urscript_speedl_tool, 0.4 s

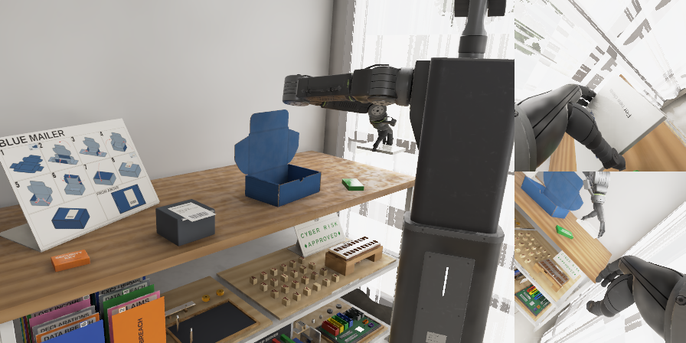R 808 344 1450, -23 95 20, -73 -30 62, 34, tips 12 16 104, 17 63 106, 3 63 105, -10 63 102, -23 65 92. L 482 344 1575, -9 99 11, -71 2 -71, 81, tips 13 18 99, 17 -96 100, 4 -96 102, -10 -94 101, -24 -88 86. Base. Camera 487, 1 27 96, 100 -2 0

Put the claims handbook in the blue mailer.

speedl(in_tool([0.000, -0.001, 0.000, 0.00, 0.00, 0.00]), a=5) # right
rq_move(148) # right
set_thumb([0.000, 0.000, 0.000]) # right
set_index([0.000, 0.000, 0.000]) # right
set_middle([0.000, 0.000, 0.000]) # right
set_ring([0.000, 0.000, 0.000]) # right
set_little([0.000, 0.000, 0.000]) # right
speedl(in_tool([0.001, 0.000, 0.000, 0.00, 0.00, 0.00]), a=5) # left
rq_move(0) # left
set_thumb([0.000, 0.000, 0.000]) # left
set_index([0.000, 0.000, 0.000]) # left
set_middle([0.000, 0.000, 0.000]) # left
set_ring([0.000, 0.000, 0.000]) # left
set_little([0.000, 0.000, 0.000]) # left
set_base([-0.032, 0.014, 0.224])
